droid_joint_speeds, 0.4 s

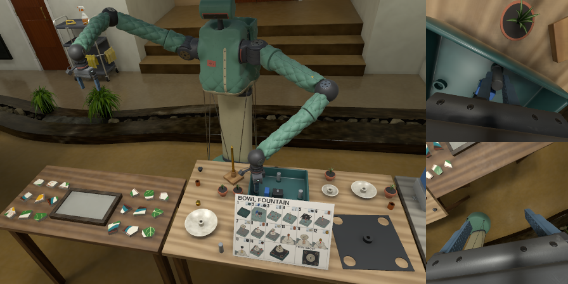R joints -23 119 23 99 115 -83 19, 700 -578 542, 0 0 -100, 0 -100 0, 110. L joints 82 59 -109 98 -99 65 -24, 743 416 72, 0 0 -100, -91 -41 0, 21. Torso joints 810. Base. Camera 1815 702 1263, -71 -34 -62, -37 92 -9

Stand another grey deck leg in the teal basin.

[0.00, 0.00, 0.00, 0.00, 0.00, 0.00, 0.00, 0.00, -0.05, -0.03, 0.00, -0.04, -0.02, -0.04, 0.00, 0.90, 0.000, 0.000, 0.000, 0.000]
